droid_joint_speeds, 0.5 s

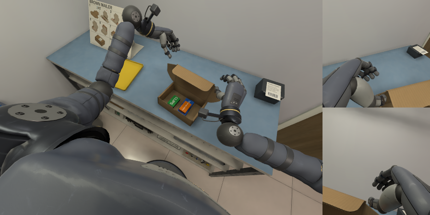R joints 52 39 -89 127 -39 -77 112, 521 -40 1056, 76 36 -54, 62 -17 76, 27, tips 15 26 124, 21 68 125, 4 68 126, -12 68 121, -27 70 109. L joints 40 28 -7 89 64 -85 20, 610 210 1069, -13 -61 -79, -98 17 2, 49, tips 15 -14 124, 21 -78 126, 4 -78 125, -13 -79 122, -27 -82 110. Torso joints 757. Base. Head 26 60. Camera 110 29 1452, 45 22 -87, 44 -90 0

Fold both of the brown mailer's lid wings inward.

[0.08, 0.27, 0.16, 0.05, 0.73, 0.38, 0.25, 0.73, 0.000, 0.000, 0.000, 0.000, 0.000, 0.000, 0.000, 0.000, 0.000, 0.000, 0.000, 0.000, 0.000, 0.000, 0.000, -0.09, 0.00, 0.09, -0.16, 0.13, 0.09, -0.24, 0.73, 0.000, -0.008, -0.002, 0.000, 0.012, -0.002, 0.000, 0.006, 0.000, 0.000, 0.006, 0.000, 0.000, 0.010, 0.000, -0.002, 0.000, 0.000, 0.000, 0.00, 0.00]
